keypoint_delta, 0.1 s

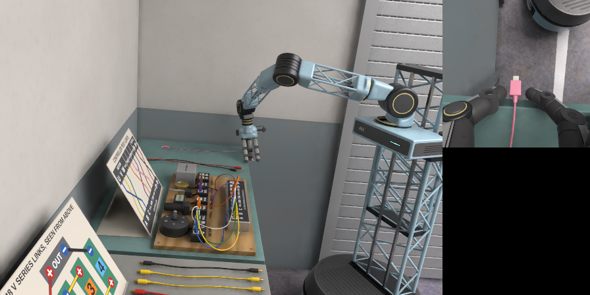R 223 793 2225, 17 98 -4, 5 -5 -100, 28, tips 0 -27 176, 30 124 157, 0 25 178, -30 125 157. Base. Camera 1612, 3 32 95, 100 -8 0

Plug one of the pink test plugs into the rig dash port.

R499499499500500491499501511t500506500i500500500m500495500r500501500 B500500500
